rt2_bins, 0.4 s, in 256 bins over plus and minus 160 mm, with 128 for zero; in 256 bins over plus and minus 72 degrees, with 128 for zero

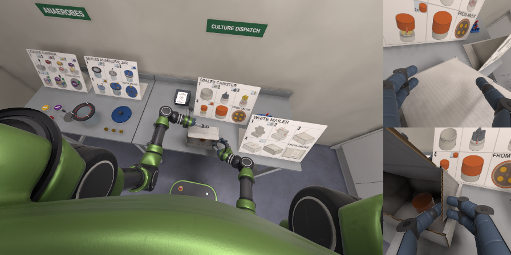R 451 -98 934, 83 38 -40, 41 -91 0, 0, tips 0 -11 145, 12 7 145, -12 5 143. L 517 36 1002, 34 -62 -70, -47 -76 45, 100, tips 0 59 146, 12 -58 147, -12 -58 147. Base. Camera 93 11 1789, 44 8 -89, 18 -98 0

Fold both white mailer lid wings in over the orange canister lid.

0 128 128 128 128 128 128 255 128 128 128 128 128 128 128 128 128 143 125 93 127 134 126 52 128 128 128 128 128 128 128 128 128 128 128 128
